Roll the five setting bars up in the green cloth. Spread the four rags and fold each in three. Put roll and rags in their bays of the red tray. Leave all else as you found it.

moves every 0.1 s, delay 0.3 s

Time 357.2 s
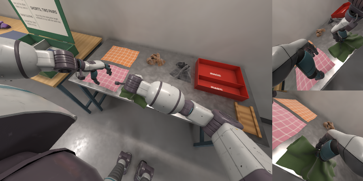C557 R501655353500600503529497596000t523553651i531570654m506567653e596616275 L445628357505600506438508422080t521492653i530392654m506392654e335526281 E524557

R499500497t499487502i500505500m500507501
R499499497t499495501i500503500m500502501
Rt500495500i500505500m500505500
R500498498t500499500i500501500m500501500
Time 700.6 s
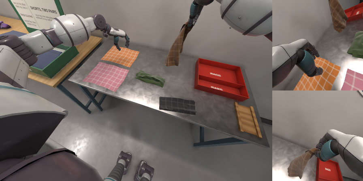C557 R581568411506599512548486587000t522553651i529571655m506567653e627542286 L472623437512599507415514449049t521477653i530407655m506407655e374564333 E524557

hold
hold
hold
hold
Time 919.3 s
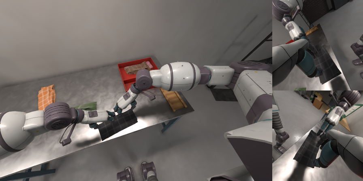C554 R485648314498600500410498456055t521520653i530596655m506596655e620579325 L454648292501600501411502455056t521480653i530404655m506404655e337566221 E486555

R500511496 L500511495
R500506498
L500502499
hold
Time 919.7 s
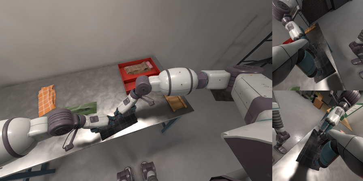C554 R485655311498600500410498456055t521520653i530596655m506596655e619584324 L453655289502600501411502455056t521480653i530404655m506404655e338569218 E486554

hold
R501503500 L500503500
R501506501 L500505501
R500508501 L500508502
R500509501 L500509502500500499500
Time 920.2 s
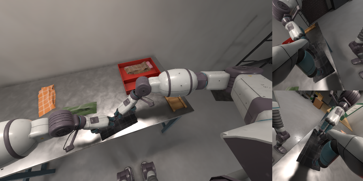C554 R485656310498600500410498456055t521520653i530596655m506596655e619584323 L453656288502600501411502455056t521480653i530404655m506404655e338570218 E486554

R500510501 L500510502
R500510501 L500509501
R500509501 L500508500
R500508500 L500508500
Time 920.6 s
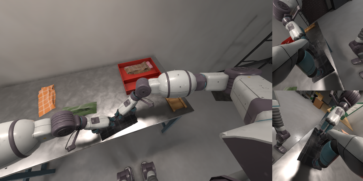C554 R485660310498600499410498456055t521520653i530596655m506596655e619586323 L453660289502600501411503455056t521480653i530404655m506404655e338571218 E486554

R500506500 L500507500
R500505500 L500506500
R500503500
hold
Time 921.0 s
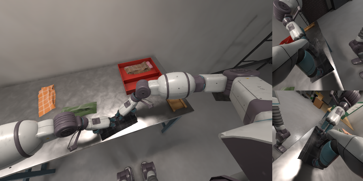C554 R485664311498600500410498456056t521520653i530596655m506596655e619587322 L453663289502600501411503455056t521480653i530404655m506404655e339573219 E486554

Rt501499500
hold
Rt501502500i500498500m500498500 Lt500498500i500502500m500502500
R499502499t501504500i500497500 L501502501t501497500m500501500
R498502499t501512499i500492499m500496499 L502502502t501491499i500506499m500503499
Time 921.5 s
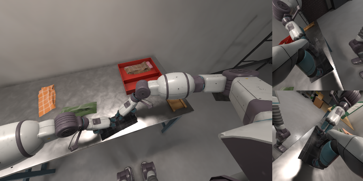C554 R485664311499600500410499456056t521520653i530596655m506596655e618588322 L453664289502600501411502455056t521480653i530404655m506404655e339574219 E486554

R497502499t502523496i500486497m500493498 L502501502t500497500i500502500m500502500
R497502499t503532492i500480495m501489497 L502501502t500497500i500502500
R497502499t502527493i500483496m501489498 L503501501t501490499i500507499m500505499
R498501499t501515496i500489498m500491499 L503501501t500499500i500502500m500502500
R498500499t500502501i500496500 L503501501t500497500i500504500m500504500e501506498
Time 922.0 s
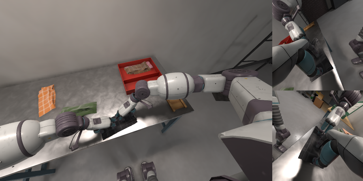C554 R484664311499600500410499456040t522530652i530588654m506592654e618588323 L454664289502600501411502455048t521475652i530408654m506406654e339574220 E486554

R498500499t499497503i500498501m500497501 L502501502t500499501i500502501m500503501e502507497
R498500499t499494503i500500501 L502501501500500499500t500498501m500504501e501506498
R497500499499500501500t499494502i500501501m500499501 L502501501i500504500m500505500
Rt499493502i500503501m500501501 L503502501501500499500t500496500i500504500m500505500
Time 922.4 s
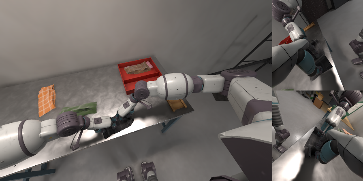C554 R483665310498600500410498456005t524552647i530574651m506580652e617589323 L455664290502600501411502455042t522472652i530411654m506409654e340576220 E486554

R498500499t499489504i500506503m500502502 L503502502i500505500m500506500e502505497
R498501499500500501500t499490503i500505502m500501501 L502502501501500498500t500495500i500504500m500505500e503505497
R497501499t499494502 L502502501t500496500i500505500m500505500
R498502499499500501500m500501500 L502502501t500496500m500504500
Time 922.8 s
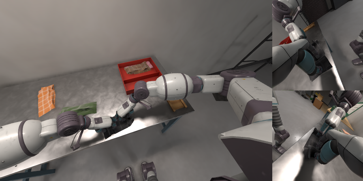C554 R483664309497600499410497456010t522546650i530574652m506579653e617589323 L456663290502600501411503455036t521471653i530415655m506414655e340577220 E486554

R498502500499500502500t501508498i500494498m500498499 L502502502501500498500t501496500i500504500m500504500
R498503500499500502500t502520494i500487496m500494498 L502502502t501496500i500503500m500503500
R498503499499500502500t503523493i500485496m500493498 L502502501501500498500t501496500i500504500m500504500
R498501499498500502500t499494502i500503502m500500501 L502502501501500497500t500496500i500504500m500504500
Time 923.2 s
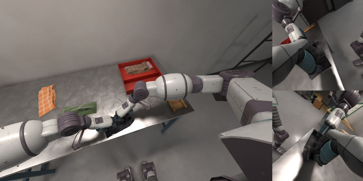C554 R481664309496600499411496456021t521538653i530580654m506580654e616590323 L457664291504600502411505455024t521466653i530421655m506421655e340579220 E486554

R499500500498500503500t499488503i500507502m500499502 L500502501501500497500t500496500i500505500m500505500
R500501500499500503500t499489503m500498502 L500502501501500497500t500496500
R501502500499500503500m500496501 L500502500502500497500t500496500i500504500m500504500
R501503500498500503500m500495500 L499503500502500496500i500506500m500506500
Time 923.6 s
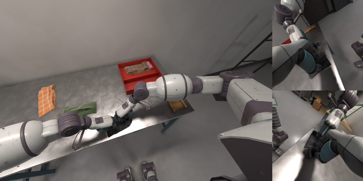C554 R480664308494600497411493456005t522549650i530573653m506576653e617590322 L458664291506600504411507455015t521461653i530426655m506426655e340579219 E486555

R502503501498500503500m500494499 Lt500496501
Rm500494499 L500503500501500498500i500507499m500506499
Rm500495500 L500503500t500495500i500507499m500507499
Rm500495500 L500503500500500499500t501500499i500507499
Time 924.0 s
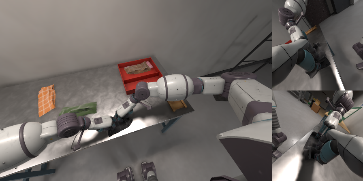C554 R480664308489599495411488456014t521542652i530579654m506573655e618591321 L458664291510599506411512456006t521456653i530430655m506431655e340578217 E486554

Rm500495500 Lt502485495i499510496m500505497
Rm500494499 Lt503472490i499518492m501509495
Rm500494499 L499504500t505462485i499523489m501512493
Rt501506499i500494499m500497498
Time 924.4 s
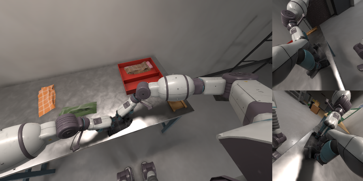C554 R480664308488599494411487456011t521543652i530580654m506568655e619591320 L458663291512599507411514456002t521456654i530433656m506434656e340577217 E486554

Rt502518494i499486496m500493496
Rt504529489i499479493m501490494
Rt503527489m501489494
Rm501488494
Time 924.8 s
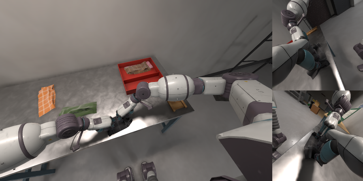C554 R480663308488599494411487456008t521542652i530579654m506564655e619591320 L458664291512599507411514456000t521454653i529433656m505435655e340577216 E486554

Rm501487494
Ri500485494
Rt503526490m502486494
Ri500484494
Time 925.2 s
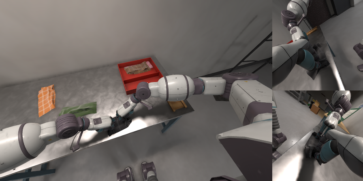C554 R481664308488599494411487456000t522548651i529572653m505565655e619591320 L458663291512599507411514456000t520453653i528433656m505435655e340577216 E486554

Rt503526489
R499501500t503527489i500483494m503486493 L500502500
Rm503485493 L500501500
R500500500i500482493 L499500500
R500499500t503528488
Rm504487493 L500500500
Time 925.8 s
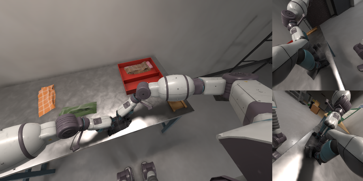C554 R480664308488599494411487456000t522548651i530572653m504564656e619591320 L458663291512599507411514456000t520453653i528433656m505435655e340577216 E486554

hold
hold
hold
hold
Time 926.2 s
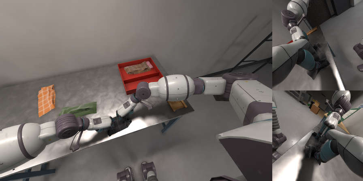C554 R480663308488599494411486456000t523548652i531571654m503563656e619591320 L458663291512599506411514456000t520453653i528433656m505435655e340577216 E486554

R500498501 L500498500
R500494501 L500494501
R500491501e501493503 L499490501
R500489501 L499488501
R500487502 L499487501
R500486501 L500487502
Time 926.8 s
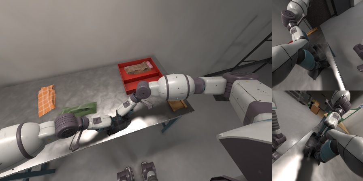C554 R480661308488599494411486456000t523548652i531571654m503563656e619590320 L458662291513599506411514456000t520453653i528433656m505435655e340577216 E486554

R500486501 L500487502
R500488501 L500488501
R500491501 L500490501
R499494501 L500493501
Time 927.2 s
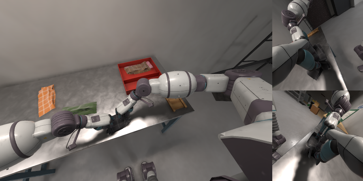C554 R480656309488599494411486456000t523548652i531571654m503563655e620587321 L458656292512599507411514456000t520453653i528433656m505435655e339575215 E486554

R500497501
L500499500
R500500500
hold
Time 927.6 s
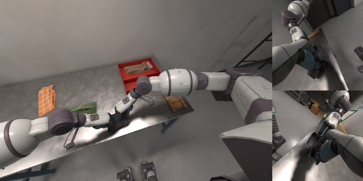C554 R480652309488599494411486456000t523548652i531571654m503563655e620586322 L458652292512599506411514456000t520453653i528433656m505436655e338573215 E486554

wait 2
R500499501 L500499501
R501496504 L501496504e499496505
R502491508 L502491508
R504485512 L502486513500501500500
R504482515500501500500 L503482516
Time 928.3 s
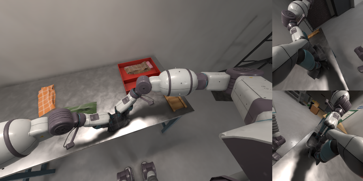C554 R480652310488599494411486456000t523548652i531571654m503563655e620586322 L458652293513599506411514456000t520453653i528433656m505436655e338573215 E486554

R505479519 L504479519500501500500
R505478521500501500500 L505478522
R506478524e505485504 L506479524500501500500
R507482525499501500500e504486503 L506481526500501500500
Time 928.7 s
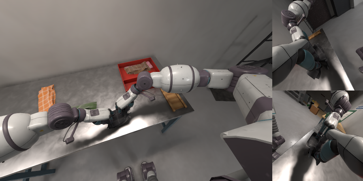C554 R481648313488599494411486456000t523548652i531571654m503563655e621582323 L459648297513599506411514456000t520453653i528433656m505435655e338572220 E486554

R508485526499502500500 L506485527500501500500
R508489526 L507489528500501500500e507500528
R509495529 L510494530500502500500
R511498533500501499500 L511498533
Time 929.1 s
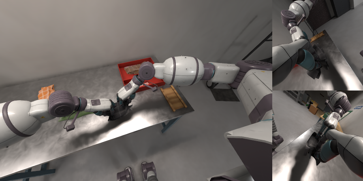C554 R484638324487599494411486457000t523548652i531571654m503563655e623577324 L461638307513599506411514458000t520453653i528433656m505436655e340572228 E486554

R515499538501502499500 L513499539500501500500
R518500541501503500500e505494498 L516500543501502500500
R521501545e504494498 L520500547
R523500548500502500500e502496500 L522501550500502501500
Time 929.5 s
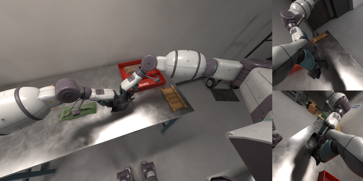C554 R488634336487599494410486459000t523548652i531571654m503562655e625575324 L465634320513599506410514460000t520453653i528433656m505436655e344573241 E486554

R524501549500502499500e500497501 L522500551500502500500
R524502550500503499500e498498502 L522501552501502500500
R523499550e496497504 L522499552501502500500
R524500549500503500500e494499505 L523500551501502500500
